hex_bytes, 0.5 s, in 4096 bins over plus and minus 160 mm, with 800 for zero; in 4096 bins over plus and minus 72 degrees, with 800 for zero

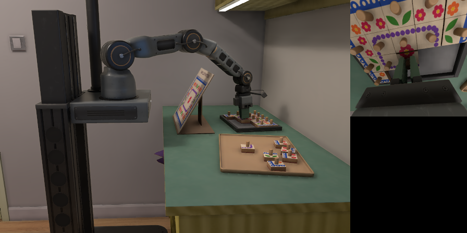R 341 359 1455, 10 99 1, 16 0 -99, 11. Base. Camera 406, 0 24 97, 100 0 0

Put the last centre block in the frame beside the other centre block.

8097FC8337FF804802B43800800800
